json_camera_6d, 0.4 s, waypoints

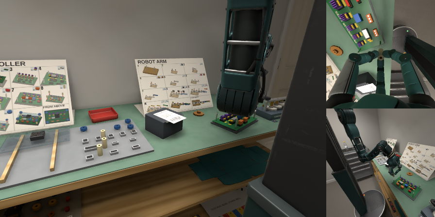R 311 -20 724, -3 93 36, -17 35 -92, 10, tips 0 -14 152, 12 7 152, -11 7 152. Base. Camera 365, 3 -93 -36
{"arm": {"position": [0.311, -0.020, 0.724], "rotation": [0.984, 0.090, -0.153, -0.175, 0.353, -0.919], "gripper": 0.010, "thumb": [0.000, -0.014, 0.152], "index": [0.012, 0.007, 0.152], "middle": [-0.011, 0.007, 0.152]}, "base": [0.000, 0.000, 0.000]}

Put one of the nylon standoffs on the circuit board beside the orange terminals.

{"arm": {"position": [0.309, -0.004, 0.731], "rotation": [0.985, 0.085, -0.150, -0.171, 0.350, -0.921], "gripper": 0.000, "thumb": [0.000, -0.007, 0.149], "index": [0.002, 0.001, 0.146], "middle": [-0.002, 0.001, 0.146]}, "base": [0.000, 0.000, 0.000]}
